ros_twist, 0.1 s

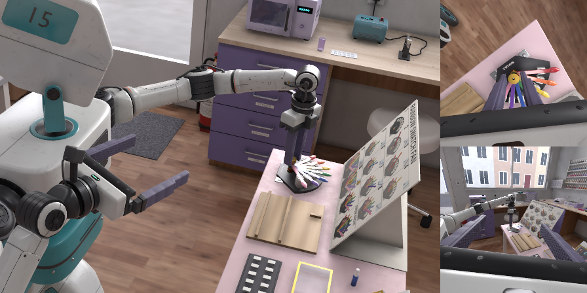R 326 -83 350, 39 92 -7, 91 -40 -12, 128. L 548 492 55, 0 0 -100, 48 88 0, 33. Base. Camera 625 -940 963, -17 83 -53, 96 26 9

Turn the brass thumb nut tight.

right_twist: {linear: {x: 0.000, y: 0.000, z: 0.000}, angular: {x: 0.00, y: 0.00, z: 0.00}}
right_gripper: {position: 0.128}
left_twist: {linear: {x: 0.000, y: 0.000, z: 0.000}, angular: {x: 0.00, y: 0.00, z: 0.00}}
left_gripper: {position: 0.000}
cmd_vel: {linear: {x: 0.000, y: 0.000}, angular: {z: 0.00}}
